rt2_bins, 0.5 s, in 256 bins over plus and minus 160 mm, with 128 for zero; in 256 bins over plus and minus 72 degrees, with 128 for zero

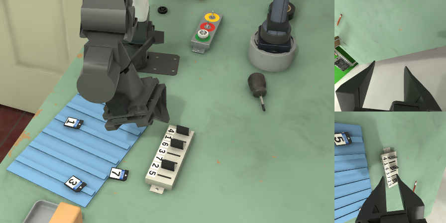R 297 -216 78, 12 42 -90, 13 89 44, 31. L 305 244 119, 60 -15 -78, -35 83 -43, 75. Camera 984 -139 801, -70 -6 -71, -12 99 3

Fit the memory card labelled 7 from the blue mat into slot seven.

0 155 113 131 112 154 62 150 128 128 128 128 128 128 0
